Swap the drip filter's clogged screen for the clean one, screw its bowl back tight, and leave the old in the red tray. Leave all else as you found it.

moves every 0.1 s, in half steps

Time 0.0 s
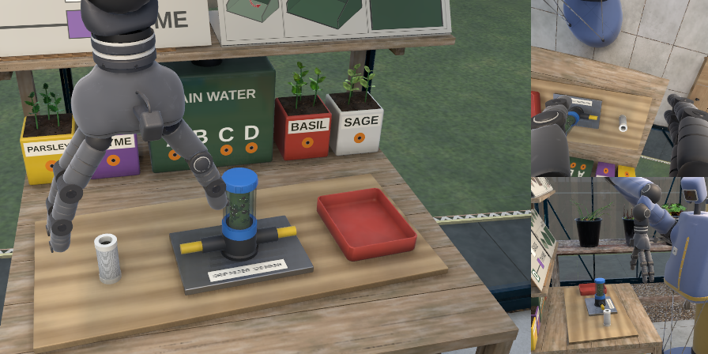C532 R466600394501600500408501461152t500408677i515590678m485590678e568491431

R500498498t500501500i500499500m500499500
R504498504500504500500t500509500i500491500m500491500
R509500513500510500500t500512500i500488500m500488500
R520500531500522502500t500511499i500489499m500489499
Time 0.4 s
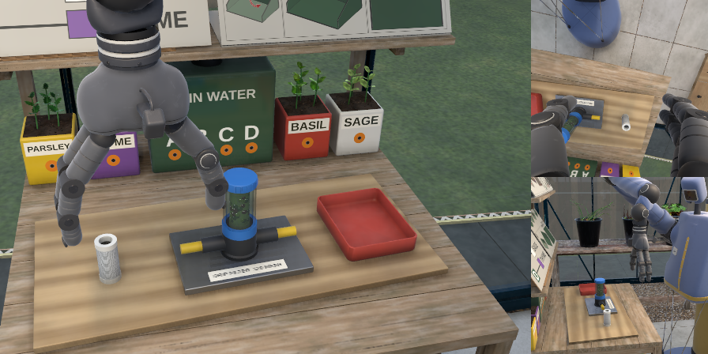C532 R467600396500600500406500466139t500418677i515580679m485580679e569491432

R530502552500536502500t500508499i500490499m500490499e545492519
R541502575500550500500t500507500i500489500m500489500e557486518
R548500586500558500500t500506500i500488500m500488500e560502532
R552504592500560500500t500506500i500488500m500488500e563520547
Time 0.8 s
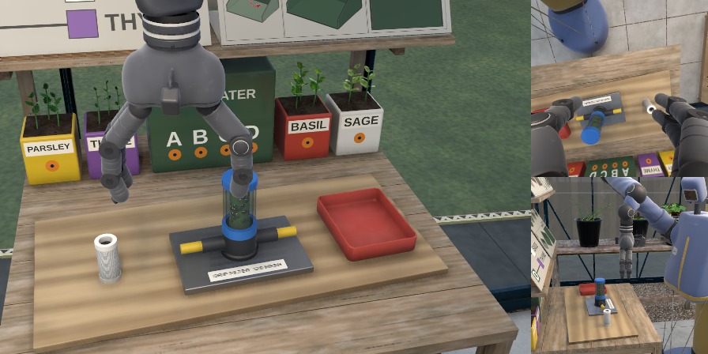C532 R476601413499600500400499503116t500427677i515566678m485566678e580491438

R553504594500562500500t500507500i500488500m500488500e561518540
R553504594500562498500t500508500i500495500m500495500e561496520
R552502592500562498500t500508500i500495500m500495500e559496516
R548502584502558498500t500509500i500497500m500497500e552510524
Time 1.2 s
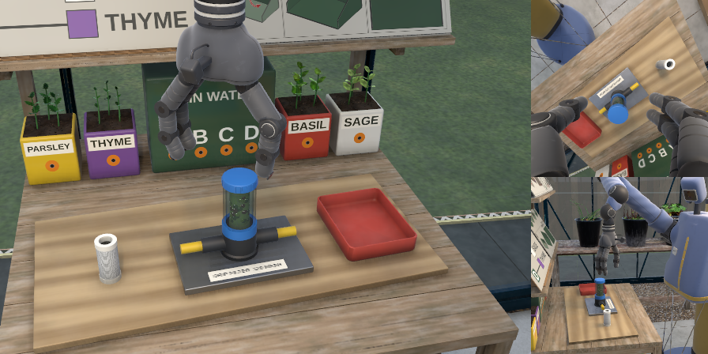C532 R487602433500600499412500548099t500436677i515558678m485558678e594492444

R543504575502550500500t500499500i500499500m500499500e544520529
R532502560502540500500t500504500i500493500m500493500e533516522
R519500537500526500500t500502500i500499500m500499500
R509498515500514498500t500505500
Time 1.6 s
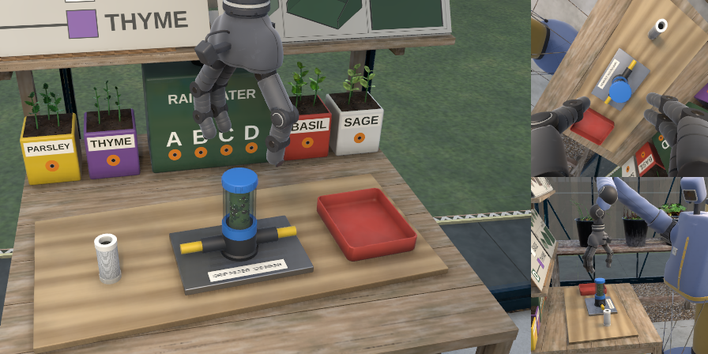C532 R493603444499600499426500568091t500440677i515554678m485554678e602495449

Rt500507500i500496500m500496500
R500498498t500514500i500490500m500490500
Rt500501500i500499500m500499500
Ri500505500m500505500
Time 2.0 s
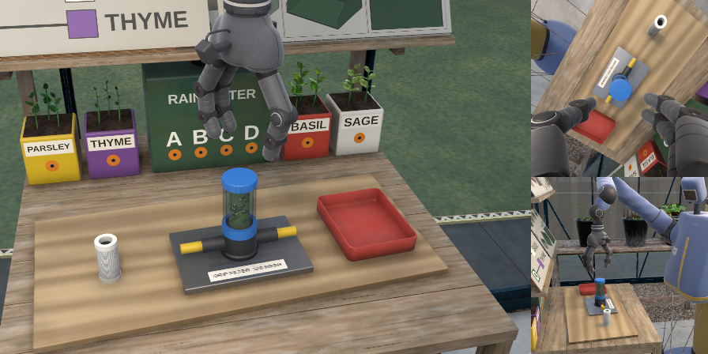C532 R494603445500600499428501569076t500450677i515549678m485549678e603495449

R498498498i500507500m500507500
hold
hold
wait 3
R498496496
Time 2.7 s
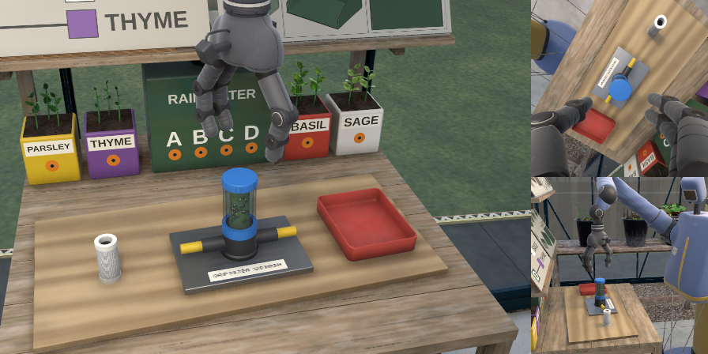C532 R494603445500600500428501569089t500444677i515555678m485555678e602495449

hold
R498496496
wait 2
R498498496t500501500i500499500m500499500
R496506496t500509500i500491500m500491500
R496516494502504500500t500512500i500488500m500488500
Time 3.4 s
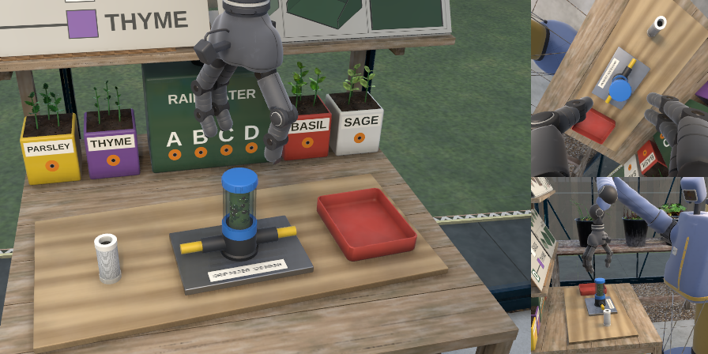C532 R494603445500600500428500569088t500444677i515555678m485555678e602495449

R495534492502508500500t500512500i500488500m500488500
R493546491500510500500t500512500i500488500m500488500
R493556491500510500500t500512500i500488500m500488500e486534521
R494554494t500512500i500488500m500488500e487530519
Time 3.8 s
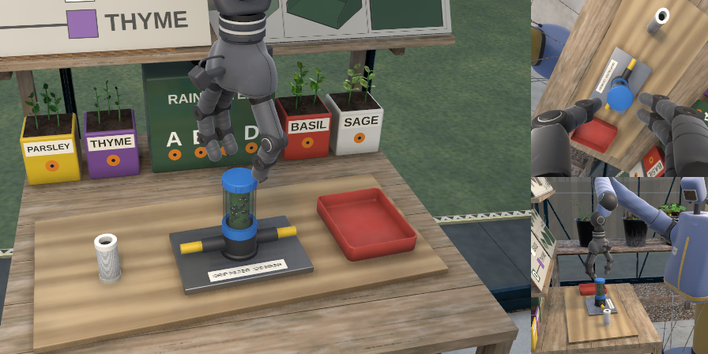C532 R492613444500600500433500574054t500461677i515538678m485538678e599501453

R496540494500502500500t500512500i500488500m500488500e493524516
R498524496t500504499i500497499m500497499
R500510498t500506498i500498499m500497499
Rt500507498i500498499m500496499
